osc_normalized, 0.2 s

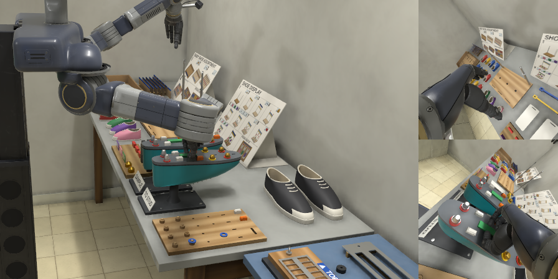R 428 -8 151, 0 4 -100, 1 100 4, 6, tips 18 32 106, 18 60 108, 7 45 64, -10 43 57, -22 42 51. L 539 558 429, 0 0 -100, -34 -94 0, 96, tips 15 12 123, 21 -106 124, 4 -106 125, -13 -107 122, -28 -104 102. Base. Camera -42 -1451 753, 33 88 -33, 94 -33 6

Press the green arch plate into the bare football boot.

[0.001, -0.006, -0.022, -0.008, -0.006, -0.001, 1.00, 0.000, 0.000, 0.000, 0.000, 0.000, 0.000, 0.000, 0.000, 0.000, 0.000, 0.000, 0.000, 0.000, 0.000, 0.000, -0.002, -0.002, 0.002, 0.000, 0.000, 0.000, -1.00, 0.000, 0.000, 0.000, 0.000, 0.000, 0.000, 0.000, 0.000, 0.000, 0.000, 0.000, 0.000, 0.000, 0.000, 0.000, 0.000, 0.000, 0.000]
